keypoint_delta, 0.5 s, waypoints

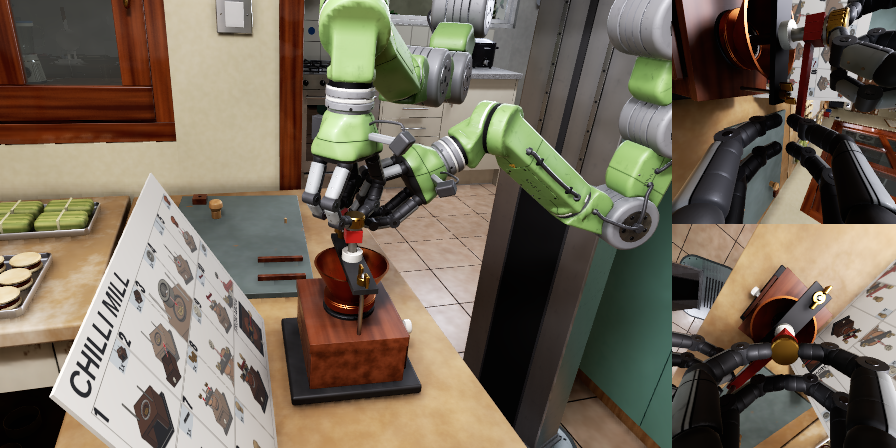R 22 267 596, 0 100 0, -58 0 -81, 22, tips 20 -17 130, 18 20 130, -18 5 129, -18 -5 129. L 47 293 699, -84 50 -21, -48 -87 -12, 4, tips 18 10 147, 18 -10 147, -18 -10 147, -18 10 147. Base. Camera 490, 2 42 91, 100 -5 0

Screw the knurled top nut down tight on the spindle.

R506503505500500480500500524t499518489i502472482m500477482r500524481 L500500499502504501497497500t500500500i500500500m500500500r500500500 B500500500
